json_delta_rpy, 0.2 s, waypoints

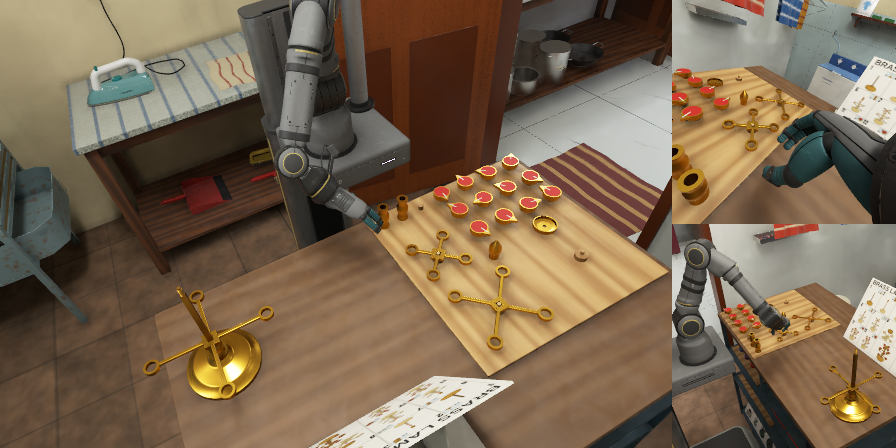R 392 -64 135, -11 45 -89, 97 24 0, 36, tips 13 15 104, 18 64 105, 4 64 105. Base. Camera 1013 -363 830, -66 24 -71, 44 89 -12

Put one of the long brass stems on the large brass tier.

{"arm": {"position": {"x": -36.4, "y": 34.3, "z": -12.4}, "rotation": {"roll": 0.9, "pitch": 0.5, "yaw": 13.0}, "thumb": {"thumb_x": 0.1, "thumb_y": -0.2, "thumb_z": 0.0}, "index": {"index_x": 0.0, "index_y": 0.1, "index_z": 0.0}, "middle": {"middle_x": 0.0, "middle_y": 0.1, "middle_z": 0.0}}, "base": {"forward": 0.1, "left": 0.0, "turn_left": 0.0}}
